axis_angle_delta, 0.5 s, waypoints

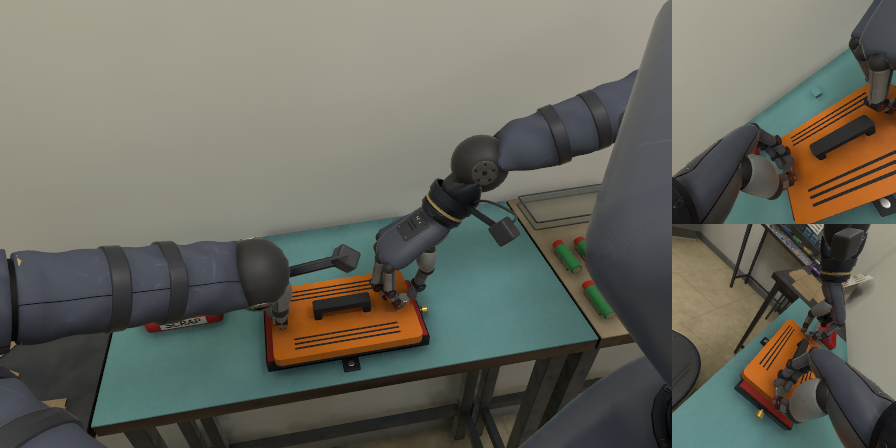R 447 -44 50, 0 -1 -100, 10 99 -1, 9, tips 15 35 124, 25 59 125, 6 59 125, -10 41 58, -21 40 53. L 486 137 51, 0 0 -100, -99 13 0, 8, tips 17 -35 124, 24 -56 124, 5 -59 126, -10 -40 59, -21 -40 54. Base. Camera 19 194 608, 72 -24 -65, -36 -93 -6

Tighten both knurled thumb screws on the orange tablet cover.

right position: -0.1 0.1 0.0; rotation: 0.01 0.00 -1.00 24.1; gripper: 0.0; thumb: 0.2 1.5 -0.5; index: -0.2 -0.8 -0.3; middle: 0.0 -0.7 -0.3; ring: -0.1 0.1 -0.2; little: 0.0 0.1 -0.1
left position: 0.2 0.1 0.0; rotation: -0.01 -0.01 -1.00 24.5; gripper: 0.0; thumb: -0.3 -1.5 -0.5; index: -0.1 0.5 -0.2; middle: 0.0 0.7 -0.3; ring: -0.1 -0.2 -0.3; little: 0.0 -0.2 -0.3
